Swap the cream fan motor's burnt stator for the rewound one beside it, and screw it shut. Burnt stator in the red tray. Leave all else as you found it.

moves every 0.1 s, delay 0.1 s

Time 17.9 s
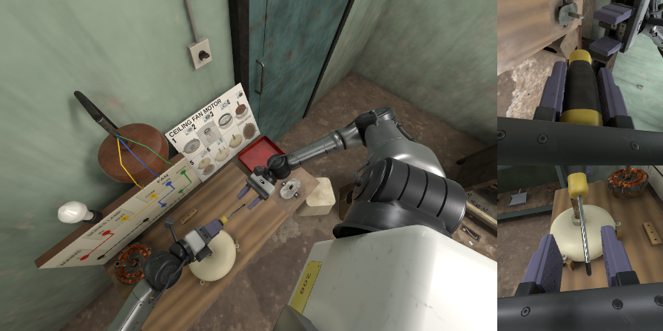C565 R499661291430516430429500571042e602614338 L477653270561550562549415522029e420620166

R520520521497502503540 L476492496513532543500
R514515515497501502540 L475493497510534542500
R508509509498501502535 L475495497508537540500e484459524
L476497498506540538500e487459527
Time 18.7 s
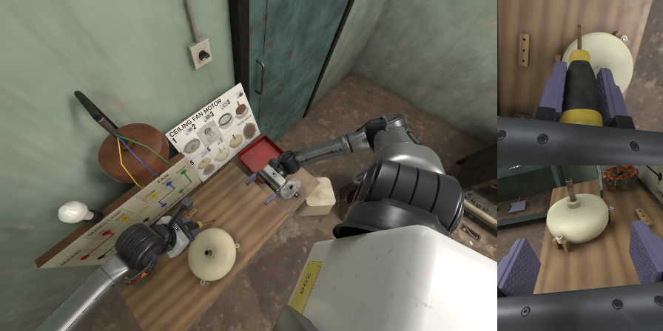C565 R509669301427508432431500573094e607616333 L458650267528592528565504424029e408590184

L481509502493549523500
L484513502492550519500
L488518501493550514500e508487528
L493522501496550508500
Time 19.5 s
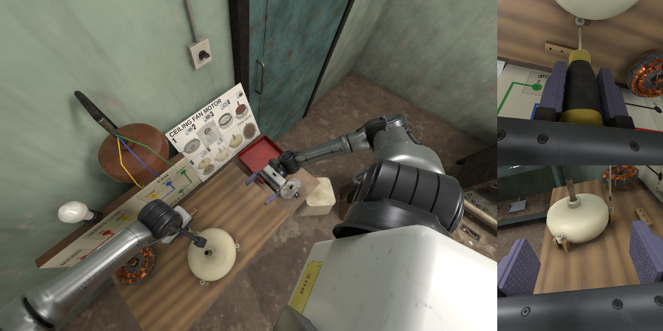C565 R509669301428509432431500573094e607616333 L448663268500600500430500429029e412580205

hold
hold
L499502500
L499506499
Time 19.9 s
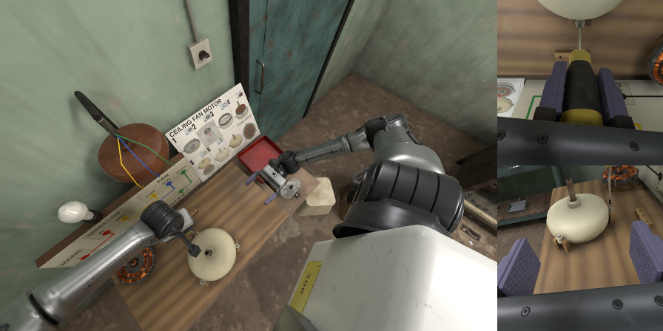C565 R509669301428509432431500573094e607616333 L448665268500600500418500442029e413580206

L499508499
L500508500
L500505500
hold
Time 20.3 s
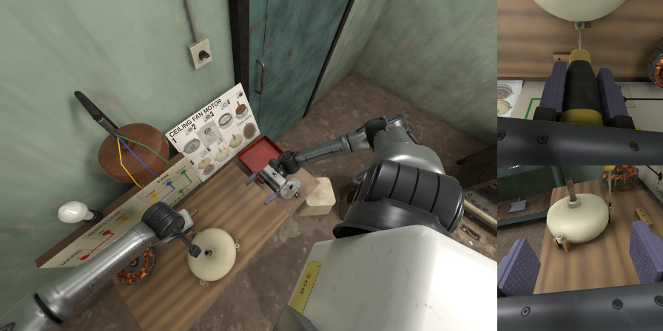C565 R509669301428509432431500573094e607616333 L448668268500600500419500442029e413582206

hold
L500502499500493500500
L500502499500482500500
L500502500500464500500
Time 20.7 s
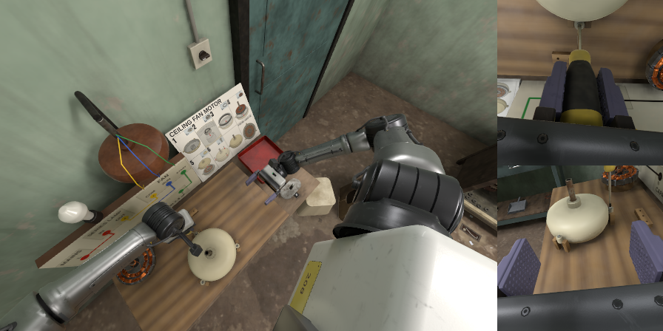C565 R509669301428509432431500573094e607616333 L448668268500600500423500437029e413583205

L500502500500448500500
L500502500501439500500
L500502500501438500500e500513493
L500502500501438500500
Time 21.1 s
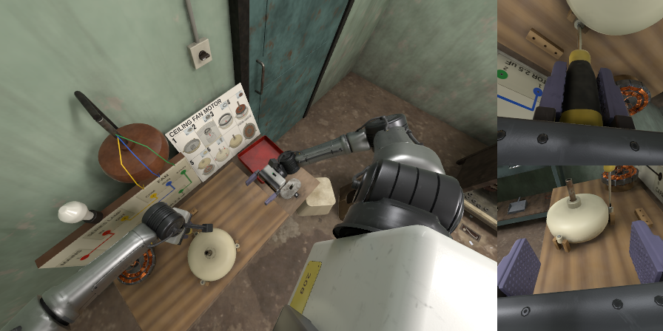C565 R509669301428509432431500573094e607616333 L448668268500600499485499401029e413587203

L500502501501438500500
L500502501501437500500
L499502501501437500500
L499502501501438501500e502515493
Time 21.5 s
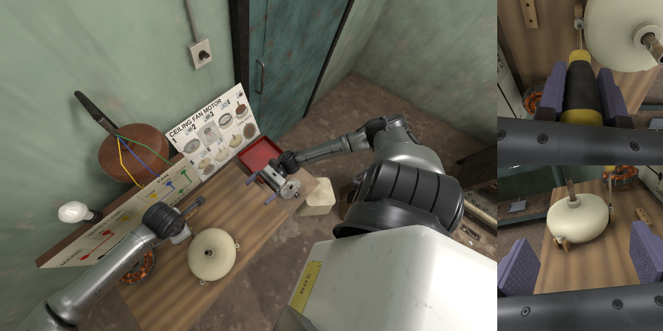C565 R509669301428509432431500573094e607616333 L448668268500600499568499427029e413592201

L499502501501438501500
L499502500501438501500
L498502500501438501500
L498502500501437501500e504516493
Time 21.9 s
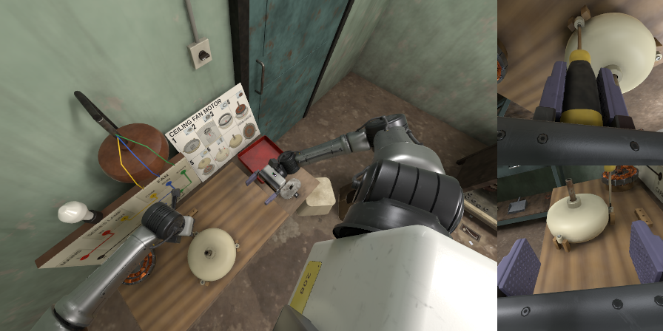C565 R509669301428509432431500573094e607616333 L448668268501600500600499507029e414599198

L498502500500437501500
L498502500500438501500
L499502500500438501500
L499502500500438501500
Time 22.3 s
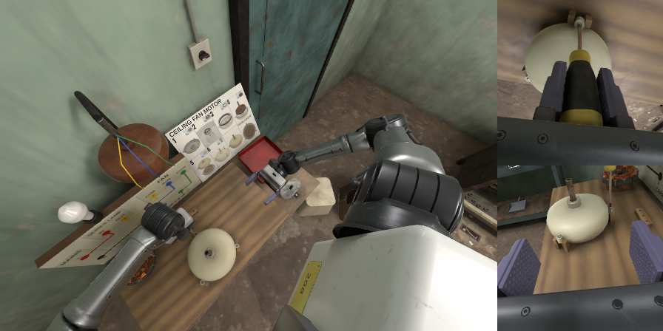C565 R509669301428509432431500573094e607616333 L448668268501600500557500582029e416606195

L499502499500437501500e507518494
L498502499500437501500
L498501499500441500500
L499498499500462500500
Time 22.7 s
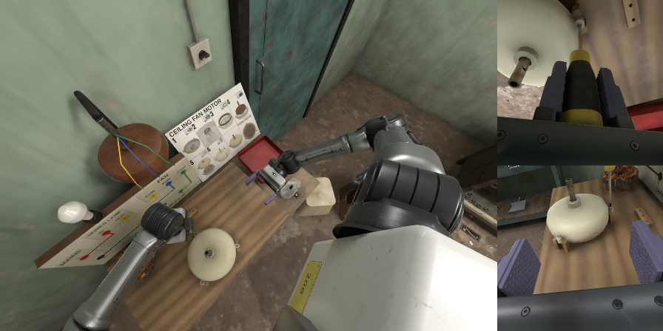C565 R509669301428509432431500573094e607616333 L448668268500600500472500596029e419613192

L499494499499489501500
L499493500499521501500
L500495501500546500500
L500497501500557499500
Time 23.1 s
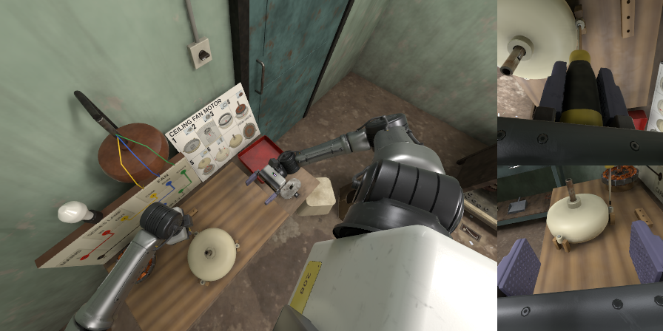C565 R509669301428509432431500573094e608616333 L448666268499600500473500596029e420614192

L500498500500559500500e491479506
L500499500500560500500
L500499500500560500500
L500499500500559500500
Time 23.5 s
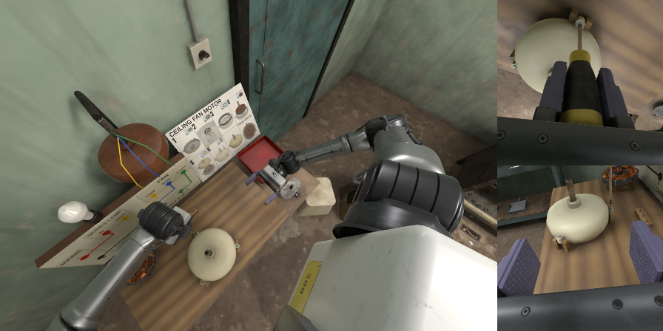C565 R509669301428509432431500573094e608616333 L448665268500600500546500589029e416606194

L500499500500559500500
L500499500500560500500
L500499500500560500500
L500499500500560500500e496482507
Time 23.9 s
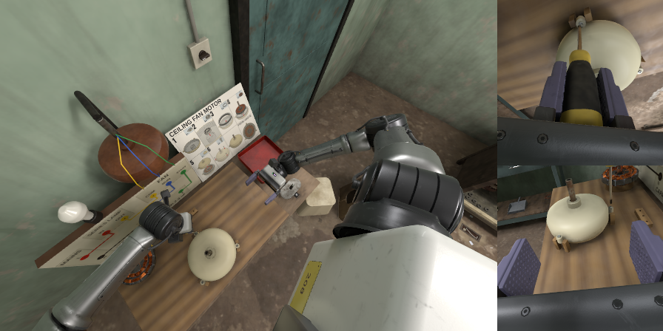C565 R509669301428509432431500573094e607616333 L448665268500600500599500512029e414600196

L500499500500559500500
L500499500500560500500
L501499500500560500500
L500499500500560500500
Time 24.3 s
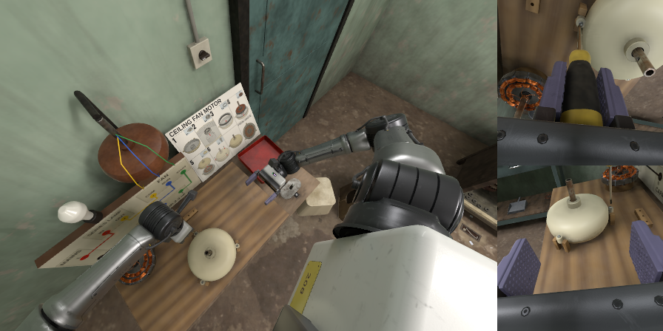C565 R509669301428509432431500573094e608616333 L448665268500600500573500432029e413593199

L500499500499560500500
L500499500499559500500
L500499500500560500500e500485508
L500499500500560500500
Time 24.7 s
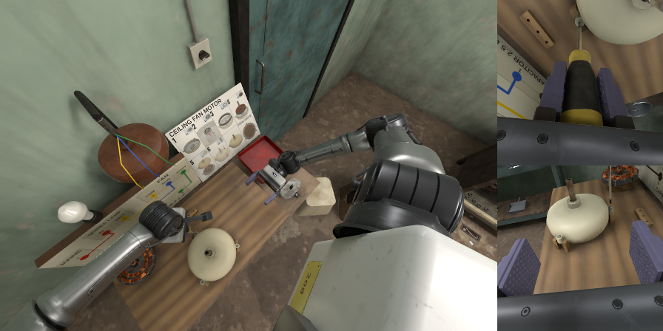C565 R509669301428509432431500573094e608616333 L448664268500600500495500400029e412587201

L499499500500559500500
L500499500500559500500
L500499500500556500500
L500500500500536500500
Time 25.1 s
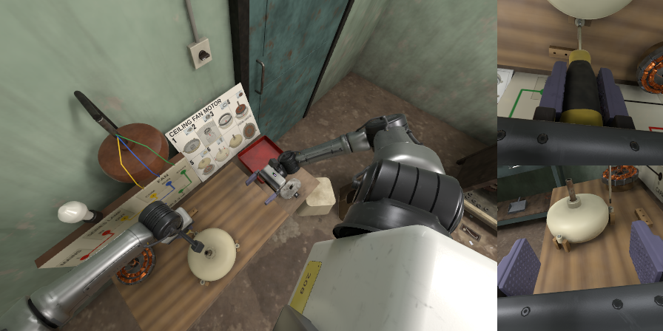C565 R509669301428509432431500573094e607616333 L448664268500600500421500438029e412582204

L500500500500514500500
hold
hold
L499503500
